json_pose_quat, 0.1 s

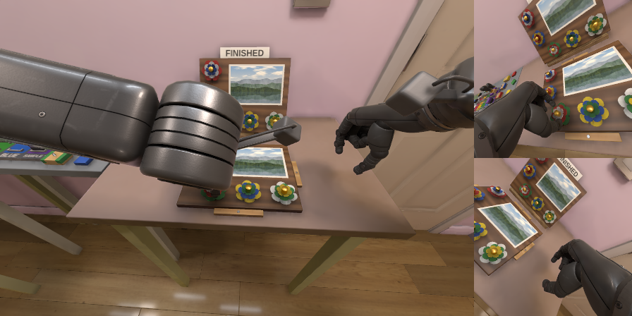R 492 -201 939, 0 0 -100, 97 24 0, 25, tips 15 19 124, 15 75 126, 6 43 74, -10 40 66, -21 39 60. L 456 70 893, 3 1 -100, -93 -36 -3, 17, tips 15 -25 124, 15 -69 125, 6 -43 74, -10 -40 66, -22 -39 60. Base. Head 3 26. Camera 239 4 1169, 73 5 -68, 5 -100 -2
{"right": {"position": [0.492, -0.201, 0.939], "rotation": [0.001, 0.618, 0.786, 0.000], "gripper": 0.025, "thumb": [0.015, 0.019, 0.124], "index": [0.015, 0.075, 0.126], "middle": [0.006, 0.043, 0.074], "ring": [-0.010, 0.040, 0.066], "little": [-0.021, 0.039, 0.060]}, "left": {"position": [0.456, 0.070, 0.893], "rotation": [0.013, -0.825, 0.565, -0.008], "gripper": 0.017, "thumb": [0.015, -0.025, 0.124], "index": [0.015, -0.069, 0.125], "middle": [0.006, -0.043, 0.074], "ring": [-0.010, -0.040, 0.066], "little": [-0.022, -0.039, 0.060]}, "base": [0.000, 0.000, 0.000], "head": [0.051, 0.449]}

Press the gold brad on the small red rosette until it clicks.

{"right": {"position": [0.492, -0.201, 0.938], "middle": [0.006, 0.043, 0.073], "ring": [-0.010, 0.041, 0.066]}, "left": {"position": [0.456, 0.069, 0.896], "thumb": [0.015, -0.024, 0.124], "middle": [0.006, -0.043, 0.075], "ring": [-0.010, -0.040, 0.067]}, "head": [0.053, 0.449]}
